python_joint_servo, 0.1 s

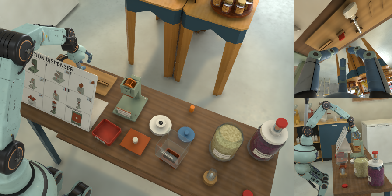R joints -10 26 95 -12 32 -5, 566 86 131, 30 -2 -95, 87 41 26, 30, tips 0 -23 147, 20 11 147, -20 11 147. Torso joints 210. Base. Camera -179 -622 1203, 53 24 -82, 44 -90 2
arm.servo_j([-0.179, 0.460, 1.663, -0.202, 0.558, -0.088])
arm.gripper.move(0.030)
arm.move_thumb(0.000, -0.023, 0.147)
arm.move_index(0.020, 0.011, 0.147)
arm.move_middle(-0.020, 0.011, 0.147)
torso.move(0.210)
base.move(0.000, 0.000, 0.000)

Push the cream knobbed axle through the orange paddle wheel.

arm.servo_j([-0.225, 0.539, 1.572, -0.128, 0.712, -0.169])
arm.move_middle(-0.021, 0.012, 0.147)
